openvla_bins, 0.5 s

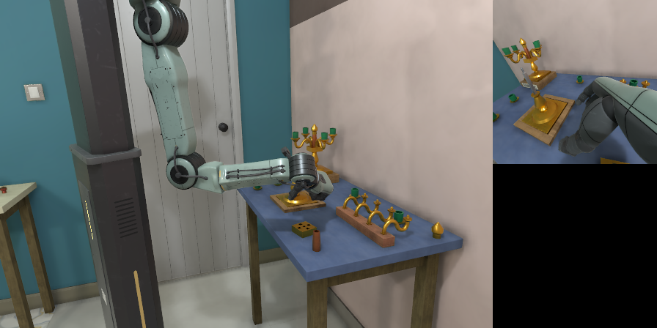R 204 104 1080, -23 54 81, 92 -14 36, 58, tips 19 5 149, 19 110 150, 8 52 89, -13 48 79. Base. Camera 470, -5 -97 -25

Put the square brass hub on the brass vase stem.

130 153 41 113 123 119 127 128 128 128 128 126 128 128 128 128 128 128 128 128 128 128
